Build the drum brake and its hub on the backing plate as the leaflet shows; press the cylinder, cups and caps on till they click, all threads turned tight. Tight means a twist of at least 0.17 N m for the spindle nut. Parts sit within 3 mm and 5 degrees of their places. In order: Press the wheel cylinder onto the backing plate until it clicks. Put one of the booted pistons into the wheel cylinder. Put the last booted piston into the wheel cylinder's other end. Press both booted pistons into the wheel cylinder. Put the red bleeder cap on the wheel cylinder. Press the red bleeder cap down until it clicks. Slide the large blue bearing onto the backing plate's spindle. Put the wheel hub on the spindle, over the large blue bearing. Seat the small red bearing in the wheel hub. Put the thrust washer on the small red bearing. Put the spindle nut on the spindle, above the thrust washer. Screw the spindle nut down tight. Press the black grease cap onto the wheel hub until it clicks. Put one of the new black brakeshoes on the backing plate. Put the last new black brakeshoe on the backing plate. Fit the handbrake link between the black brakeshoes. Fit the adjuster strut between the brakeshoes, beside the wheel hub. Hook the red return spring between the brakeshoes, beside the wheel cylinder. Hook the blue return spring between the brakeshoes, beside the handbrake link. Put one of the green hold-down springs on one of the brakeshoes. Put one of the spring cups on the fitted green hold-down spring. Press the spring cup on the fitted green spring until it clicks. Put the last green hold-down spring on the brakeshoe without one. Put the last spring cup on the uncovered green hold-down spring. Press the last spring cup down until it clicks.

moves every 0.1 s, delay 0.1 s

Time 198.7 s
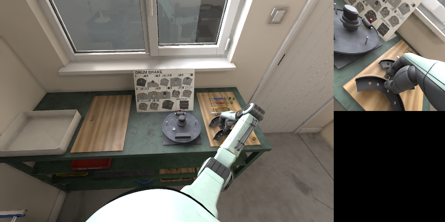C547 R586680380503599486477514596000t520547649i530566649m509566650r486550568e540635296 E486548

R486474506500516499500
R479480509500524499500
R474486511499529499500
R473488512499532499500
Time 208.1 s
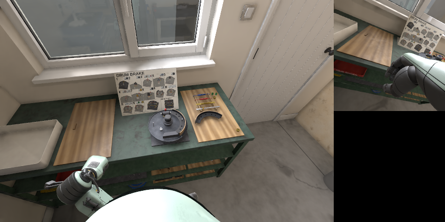C547 R414671309479598495506507600020t519537649i531575650m508576650r487548580e488664246 E486548

B500500450
B500500447
B500500443
B500500441
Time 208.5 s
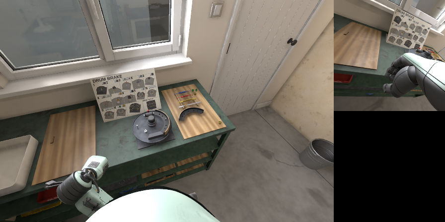C547 R414671309479598495506507600020t519537649i531575650m508576650r487548580e488664246 E486548

B500500438
B500500436
B500500433
B500500432
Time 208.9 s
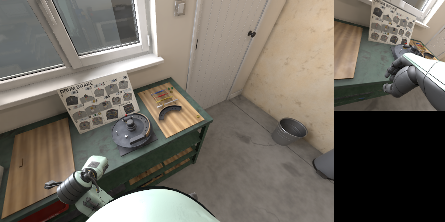C547 R414671309479598495506507600020t519537649i531575650m508576650r487548580e488664246 E486548

B500500431
B500500431
B500500430
B500500431
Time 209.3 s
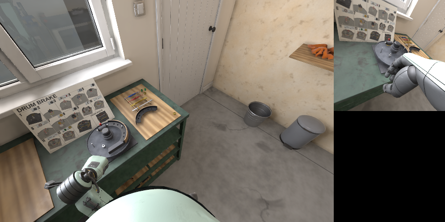C547 R414671309479598495506507600020t519537649i531575650m508576650r487548580e487664246 E486548

R501500501 B500500431
B500500432
R500500500 B500500434
B500500436
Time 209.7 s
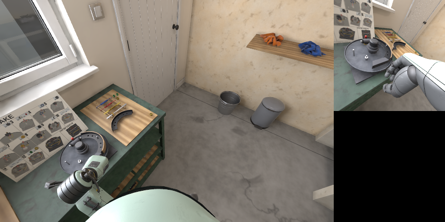C547 R414671309479598495506507600020t519537649i531575650m508576650r487548580e488664246 E486548

B500500438
B500500441
B500500444
B500500447
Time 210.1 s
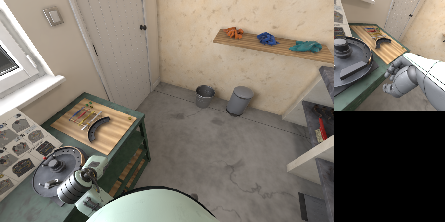C547 R414671309479598495506507600020t519537649i531575650m508576650r487548580e488664246 E486548

B500500451
R500500499 B500500455
B500500459
B500500464
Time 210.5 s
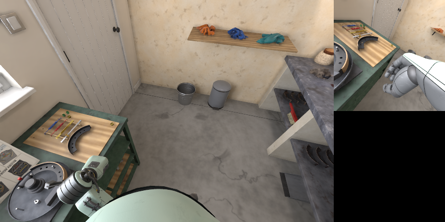C547 R414671309479598495506507600020t519537649i531575650m508576650r487548580e488664246 E486548

B500500469
R499500500 B500500473
B500500478
B500500484
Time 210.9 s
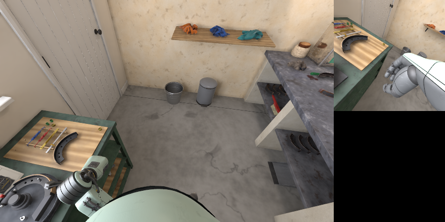C547 R413671309479598495506507600020t519537649i531575650m508576650r487548580e488664246 E486548

R500500499 B500500490
B500500495
B502500498
B509500500
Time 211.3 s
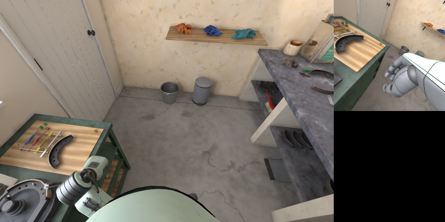C547 R413671309479598495506507600020t519537649i531575650m508576650r487548580e488664246 E486548

B519500500
B528500500
B535500500
B542500500
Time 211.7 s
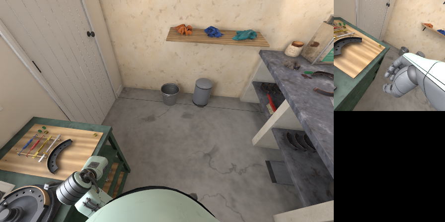C547 R413671309479598495506506600020t519537649i531575650m508576650r487548580e489664244 E486548

B549500499
B554500499
B557500499
B559500499
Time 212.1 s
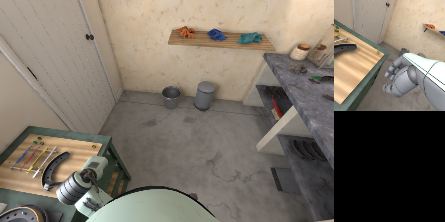C547 R413671309479598495506507600020t519537649i531575650m508576650r487548580e489664243 E486548

B561500499
B560500499
B558500499
B554500499
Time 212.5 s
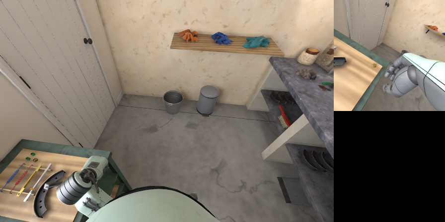C547 R413671309479598495506507600020t519537649i531575650m508576650r487548580e489664243 E486548

B549500499
B543500500
R500499499 B537500500
B529500500
